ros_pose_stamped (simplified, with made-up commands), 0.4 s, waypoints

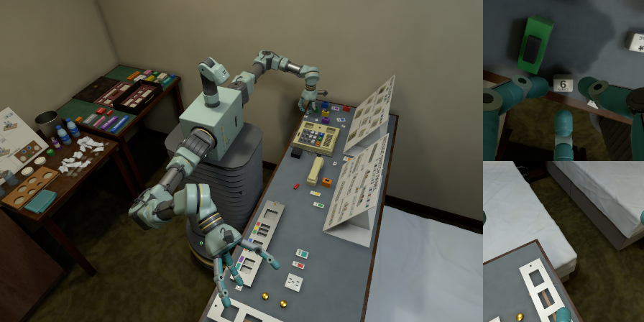R 484 -682 437, 76 -43 -49, -64 -63 -44, 142, tips 0 -82 147, 71 41 147, -71 41 147. L 322 577 32, 0 1 -100, 77 -64 0, 32, tips 0 24 147, 21 -12 146, -21 -12 147. Base. Camera 640 -960 1182, -32 62 -71, 91 41 -6
right_pose: {position: {x: 0.4845, y: -0.6822, z: 0.4374}, orientation: {x: -0.747, y: 0.431, z: -0.507, w: 0.001}}
right_gripper: {position: 0.1421}
right_thumb: {thumb_x: 0.0000, thumb_y: -0.0819, thumb_z: 0.1467}
right_index: {index_x: 0.0707, index_y: 0.0408, index_z: 0.1467}
right_middle: {middle_x: -0.0708, middle_y: 0.0408, middle_z: 0.1467}
left_pose: {position: {x: 0.3219, y: 0.5771, z: 0.0322}, orientation: {x: -0.905, y: -0.426, z: -0.001, w: 0.002}}
left_gripper: {position: 0.0319}
left_thumb: {thumb_x: 0.0000, thumb_y: 0.0239, thumb_z: 0.1470}
left_index: {index_x: 0.0207, index_y: -0.0124, index_z: 0.1463}
left_middle: {middle_x: -0.0207, middle_y: -0.0118, middle_z: 0.1468}
base: {forward: 0.0000, left: 0.0000, turn_left: 0.000}

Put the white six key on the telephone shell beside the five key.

right_pose: {position: {x: 0.4844, y: -0.6820, z: 0.4375}, orientation: {x: -0.746, y: 0.431, z: -0.508, w: 0.002}}
right_thumb: {thumb_x: 0.0000, thumb_y: -0.0818, thumb_z: 0.1467}
right_middle: {middle_x: -0.0707, middle_y: 0.0408, middle_z: 0.1468}
left_pose: {position: {x: 0.3213, y: 0.5770, z: 0.0141}, orientation: {x: -0.905, y: -0.426, z: -0.002, w: 0.002}}
left_gripper: {position: 0.0327}
left_thumb: {thumb_x: 0.0000, thumb_y: 0.0238, thumb_z: 0.1470}
left_index: {index_x: 0.0208, index_y: -0.0124, index_z: 0.1463}
left_middle: {middle_x: -0.0209, middle_y: -0.0123, middle_z: 0.1469}
base: {forward: -0.0002, left: -0.0003, turn_left: 0.000}
